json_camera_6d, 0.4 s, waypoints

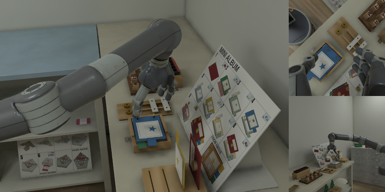R 20 16 1202, -12 68 72, 63 -51 59, 111, tips 0 -71 176, 30 65 178, 0 63 178, -30 64 178. Base. Camera 746, -3 -86 -52
{"arm": {"position": [0.020, 0.016, 1.202], "rotation": [-0.765, -0.528, 0.369, 0.632, -0.507, 0.585], "gripper": 0.111, "thumb": [0.000, -0.071, 0.176], "index": [0.030, 0.065, 0.178], "middle": [0.000, 0.063, 0.178], "ring": [-0.030, 0.064, 0.178]}, "base": [0.000, 0.000, 0.000]}

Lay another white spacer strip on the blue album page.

{"arm": {"position": [0.023, -0.009, 1.254], "rotation": [-0.959, -0.227, 0.170, 0.273, -0.581, 0.767], "gripper": 0.107, "thumb": [0.000, -0.066, 0.176], "index": [0.030, 0.064, 0.178], "middle": [0.000, 0.064, 0.178], "ring": [-0.030, 0.064, 0.178]}, "base": [0.000, 0.000, 0.000]}
